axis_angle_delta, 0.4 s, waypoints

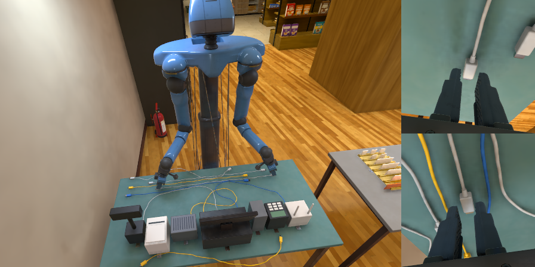R 330 -417 39, 0 -37 -93, 100 0 0, 20. L 338 379 39, 0 37 -93, -100 1 0, 20. Base. Camera 1206 -175 1195, -76 6 -64, 11 99 -5

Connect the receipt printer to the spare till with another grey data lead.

right position: 0.0 0.1 -2.1; rotation: -0.55 -0.70 0.46 0.2; gripper: 2.0
left position: 0.0 -0.1 -2.1; rotation: 0.00 0.01 -1.00 0.5
base: 0.0 0.0 0.0
